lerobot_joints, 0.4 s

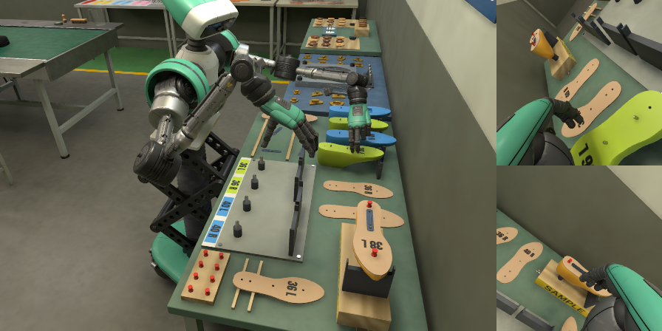R joints 31 71 21 112 75 -102 15, 429 -430 332, 0 0 -100, 100 0 0, 96, tips 15 -12 123, 21 106 124, 4 106 125, -13 107 122, -28 104 102. L joints 79 16 -63 60 89 -69 -59, 618 -6 113, 17 0 -99, 1 100 0, 70, tips 15 -4 124, 24 -89 126, 6 -90 125, -10 -40 66, -22 -39 60. Torso joints 234. Base. Camera 522 -1203 802, -20 80 -56, 97 23 -3
{"right_j1.pos": 31.2, "right_j2.pos": 71.2, "right_j3.pos": 20.5, "right_j4.pos": 112.3, "right_j5.pos": 75.2, "right_j6.pos": -102.3, "right_j7.pos": 15.1, "right_grip.pos": 100, "right_thumb_x.pos": 14.9, "right_thumb_y.pos": -12.0, "right_thumb_z.pos": 123.1, "right_index_x.pos": 21.1, "right_index_y.pos": 105.6, "right_index_z.pos": 124.2, "right_middle_x.pos": 3.9, "right_middle_y.pos": 106.3, "right_middle_z.pos": 125.3, "right_ring_x.pos": -12.6, "right_ring_y.pos": 106.7, "right_ring_z.pos": 121.6, "right_little_x.pos": -28.1, "right_little_y.pos": 104.4, "right_little_z.pos": 102.2, "left_j1.pos": 79.1, "left_j2.pos": 16.1, "left_j3.pos": -63.2, "left_j4.pos": 60.0, "left_j5.pos": 88.6, "left_j6.pos": -69.5, "left_j7.pos": -58.7, "left_grip.pos": 73, "left_thumb_x.pos": 15.2, "left_thumb_y.pos": -4.3, "left_thumb_z.pos": 124.3, "left_index_x.pos": 23.7, "left_index_y.pos": -89.4, "left_index_z.pos": 125.5, "left_middle_x.pos": 5.8, "left_middle_y.pos": -90.2, "left_middle_z.pos": 125.3, "left_ring_x.pos": -9.8, "left_ring_y.pos": -40.0, "left_ring_z.pos": 65.7, "left_little_x.pos": -21.6, "left_little_y.pos": -38.9, "left_little_z.pos": 59.6, "t1.pos": 234.4, "forward.pos": 0.0, "left.pos": 0.0, "turn_left.pos": 0.0}

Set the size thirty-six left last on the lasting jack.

{"right_j1.pos": 31.1, "right_j2.pos": 71.1, "right_j3.pos": 20.6, "right_j4.pos": 112.3, "right_j5.pos": 75.1, "right_j6.pos": -102.3, "right_j7.pos": 15.1, "right_grip.pos": 100, "right_thumb_x.pos": 14.9, "right_thumb_y.pos": -12.0, "right_thumb_z.pos": 123.1, "right_index_x.pos": 21.1, "right_index_y.pos": 105.6, "right_index_z.pos": 124.3, "right_middle_x.pos": 3.9, "right_middle_y.pos": 106.3, "right_middle_z.pos": 125.3, "right_ring_x.pos": -12.6, "right_ring_y.pos": 106.7, "right_ring_z.pos": 121.6, "right_little_x.pos": -28.1, "right_little_y.pos": 104.4, "right_little_z.pos": 102.2, "left_j1.pos": 78.9, "left_j2.pos": 17.1, "left_j3.pos": -63.8, "left_j4.pos": 61.5, "left_j5.pos": 88.9, "left_j6.pos": -69.1, "left_j7.pos": -58.1, "left_grip.pos": 74, "left_thumb_x.pos": 15.2, "left_thumb_y.pos": -4.0, "left_thumb_z.pos": 124.3, "left_index_x.pos": 23.7, "left_index_y.pos": -89.6, "left_index_z.pos": 125.5, "left_middle_x.pos": 5.8, "left_middle_y.pos": -90.0, "left_middle_z.pos": 125.3, "left_ring_x.pos": -10.1, "left_ring_y.pos": -39.7, "left_ring_z.pos": 66.3, "left_little_x.pos": -21.4, "left_little_y.pos": -38.9, "left_little_z.pos": 59.5, "t1.pos": 234.9, "forward.pos": 0.0, "left.pos": 0.0, "turn_left.pos": 0.0}
